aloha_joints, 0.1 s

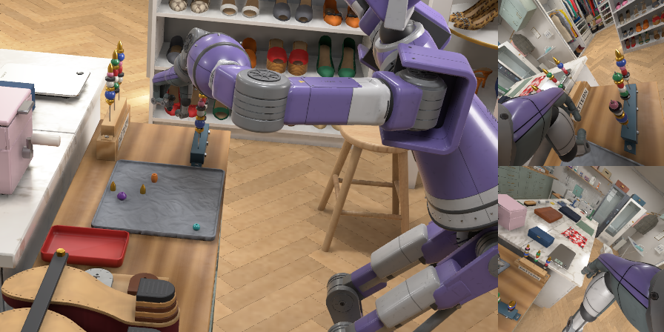R joints 149 58 -68 88 -96 103 -152, 517 -324 420, 0 0 -100, 100 0 0, 96, tips 15 -12 123, 21 106 124, 4 106 125, -13 107 122. L joints 126 30 -94 100 73 -54 33, 559 -25 129, 2 -2 -100, -72 69 -3, 8, tips 17 -31 107, 18 -63 108, 7 -44 74, -10 -40 66. Torso joints 349. Base. Camera 343 1640 879, 2 -89 -46, -99 -7 9
[2.200, 0.519, -1.634, 1.743, 1.281, -0.943, 0.571, 0.08, 0.017, -0.031, 0.107, 0.018, -0.063, 0.108, 0.007, -0.044, 0.074, -0.010, -0.040, 0.066, 2.604, 1.020, -1.192, 1.534, -1.671, 1.800, -2.656, 1.00, 0.015, -0.012, 0.123, 0.021, 0.106, 0.124, 0.004, 0.106, 0.125, -0.013, 0.107, 0.122, 0.349, 0.000, 0.000, 0.000]

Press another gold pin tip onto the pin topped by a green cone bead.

[2.149, 0.625, -1.652, 1.733, 1.308, -0.874, 0.435, 0.09, 0.017, -0.030, 0.107, 0.017, -0.063, 0.108, 0.007, -0.044, 0.073, -0.010, -0.040, 0.066, 2.602, 1.021, -1.192, 1.537, -1.671, 1.798, -2.655, 1.00, 0.015, -0.012, 0.123, 0.021, 0.106, 0.124, 0.004, 0.106, 0.125, -0.013, 0.107, 0.122, 0.350, 0.000, 0.000, 0.000]
